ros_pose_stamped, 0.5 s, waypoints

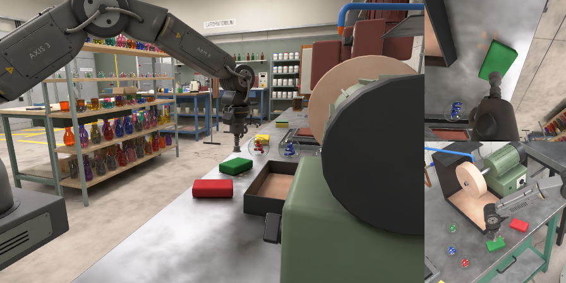R 510 -384 56, 0 0 -100, -32 95 0, 40. Camera -194 -606 257, 90 38 -23, 38 -92 -2
pose: {position: {x: 0.5096, y: -0.3837, z: 0.0558}, orientation: {x: -0.160, y: 0.987, z: 0.000, w: 0.000}}
gripper: {position: 0.0400}

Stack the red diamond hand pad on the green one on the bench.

pose: {position: {x: 0.5095, y: -0.3824, z: 0.0206}, orientation: {x: -0.160, y: 0.987, z: -0.001, w: 0.001}}
gripper: {position: 0.0000}
